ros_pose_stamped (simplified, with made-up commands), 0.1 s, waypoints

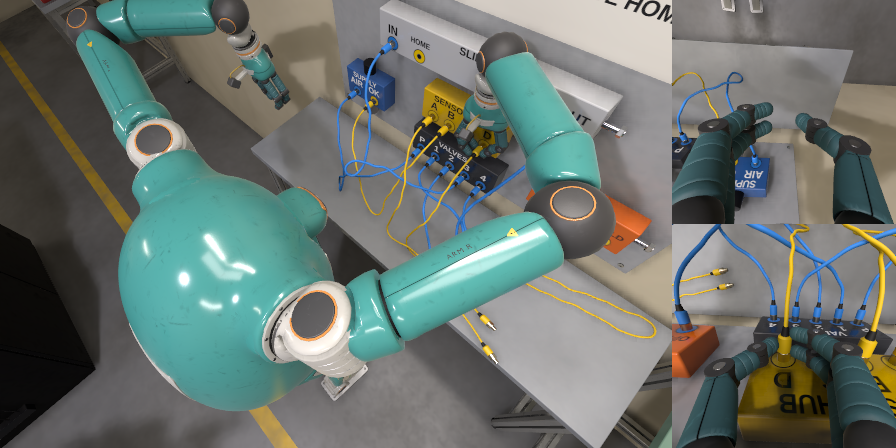R 536 -143 1041, 7 -1 -100, -10 100 -2, 11, tips 0 -14 144, 12 14 146, -12 14 146. L 341 329 1058, 13 0 -99, 0 100 0, 25, tips 0 22 145, 12 -20 146, -12 -21 146. Base. Camera 11 -368 1675, 26 44 -86, 72 -68 -13
right_pose: {position: {x: 0.5364, y: -0.1432, z: 1.0406}, orientation: {x: -0.048, y: 0.998, z: -0.007, w: 0.034}}
right_gripper: {position: 0.0110}
right_thumb: {thumb_x: 0.0000, thumb_y: -0.0141, thumb_z: 0.1443}
right_index: {index_x: 0.0115, index_y: 0.0143, index_z: 0.1464}
right_middle: {middle_x: -0.0115, middle_y: 0.0138, middle_z: 0.1465}
left_pose: {position: {x: 0.3413, y: 0.3285, z: 1.0578}, orientation: {x: 0.001, y: 0.998, z: -0.001, w: 0.066}}
left_gripper: {position: 0.0248}
left_thumb: {thumb_x: 0.0000, thumb_y: 0.0216, thumb_z: 0.1452}
left_index: {index_x: 0.0115, index_y: -0.0199, index_z: 0.1462}
left_middle: {middle_x: -0.0115, middle_y: -0.0207, middle_z: 0.1461}
base: {forward: 0.0000, left: 0.0000, turn_left: 0.000}

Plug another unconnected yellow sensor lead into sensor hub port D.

right_pose: {position: {x: 0.5125, y: -0.1436, z: 1.0611}, orientation: {x: -0.044, y: 0.998, z: -0.002, w: 0.035}}
right_gripper: {position: 0.0163}
right_thumb: {thumb_x: 0.0000, thumb_y: -0.0174, thumb_z: 0.1443}
right_index: {index_x: 0.0115, index_y: 0.0176, index_z: 0.1463}
right_middle: {middle_x: -0.0115, middle_y: 0.0171, middle_z: 0.1464}
left_pose: {position: {x: 0.3414, y: 0.3284, z: 1.0577}, orientation: {x: 0.000, y: 0.998, z: 0.000, w: 0.064}}
left_gripper: {position: 0.0249}
left_thumb: {thumb_x: 0.0000, thumb_y: 0.0212, thumb_z: 0.1452}
left_index: {index_x: 0.0115, index_y: -0.0198, index_z: 0.1461}
left_middle: {middle_x: -0.0115, middle_y: -0.0209, middle_z: 0.1461}
base: {forward: 0.0001, left: -0.0004, turn_left: 0.000}
